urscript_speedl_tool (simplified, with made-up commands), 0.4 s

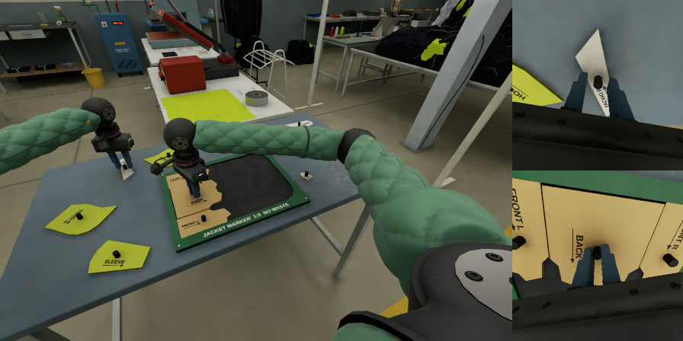R -193 505 504, 0 100 0, -72 -1 69, 12. L -484 508 648, 0 100 0, -100 0 -9, 30. Base. Camera 529, 0 64 77, 100 0 0

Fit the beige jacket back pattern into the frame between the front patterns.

right: speedl(in_tool([0.003, 0.001, 0.006, 0.02, -0.01, 0.00]), a=5)
right: rq_move(186)
left: speedl(in_tool([0.000, 0.002, 0.012, 0.00, 0.00, 0.00]), a=5)
left: rq_move(255)
set_base([0.000, 0.000, 0.000])
